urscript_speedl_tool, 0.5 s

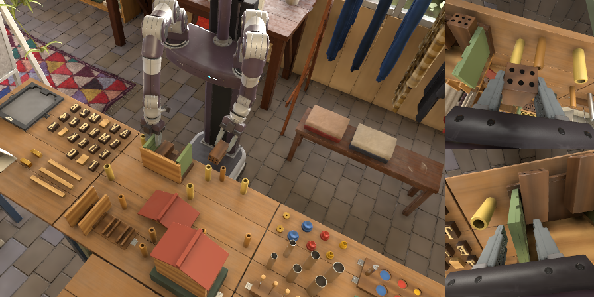R -234 1227 961, -6 99 -12, 88 0 -47, 44. L 76 1178 909, -37 80 -48, 86 11 -49, 48. Base. Camera 1352, 5 80 60, 100 -6 0

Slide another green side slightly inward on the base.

speedl(in_tool([-0.004, 0.143, -0.114, 0.02, 0.07, -0.05]), a=5) # right
rq_move(136) # right
speedl(in_tool([0.000, -0.001, -0.001, 0.00, 0.00, 0.00]), a=5) # left
rq_move(148) # left
set_base([0.000, 0.000, 0.000])
